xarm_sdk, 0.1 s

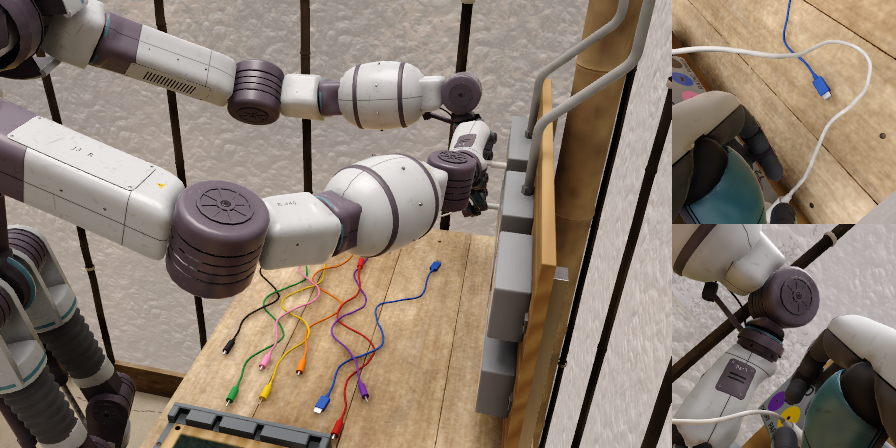R 879 165 273, 49 56 -67, 14 71 69, 13, tips 24 35 133, 26 81 135, 9 55 92. L 906 268 130, 49 29 -82, 23 87 44, 13, tips 24 -34 133, 26 -81 135, 9 -54 93. Base. Camera 603 -1046 872, -1 85 -52, 100 2 0
right.set_servo_cartesian([878.6, 165.3, 273.3, 134.0, 15.3, 153.4])
right.set_gripper_position(91)
right.move_thumb(23.7, 34.8, 133.2)
right.move_index(25.8, 81.2, 135.2)
right.move_middle(8.6, 54.5, 92.3)
left.set_servo_cartesian([905.8, 267.6, 130.5, 151.7, 20.9, 154.0])
left.set_gripper_position(92)
left.move_thumb(23.6, -34.5, 133.4)
left.move_index(25.7, -81.2, 135.5)
left.move_middle(8.8, -54.5, 92.8)
base.move(0.0, 0.0, 0.0)

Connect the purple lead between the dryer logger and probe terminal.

right.set_servo_cartesian([829.5, 151.6, 271.4, 134.0, 15.2, 153.6])
right.set_gripper_position(82)
right.move_thumb(23.9, 35.3, 133.0)
right.move_index(25.5, 80.6, 134.9)
right.move_middle(8.6, 54.3, 93.2)
left.set_servo_cartesian([888.8, 273.2, 152.5, 151.8, 22.0, 159.7])
left.set_gripper_position(78)
left.move_thumb(23.7, -36.2, 133.3)
left.move_index(25.5, -80.6, 135.8)
left.move_middle(8.8, -54.7, 93.3)
base.move(-0.1, 0.1, 0.0)
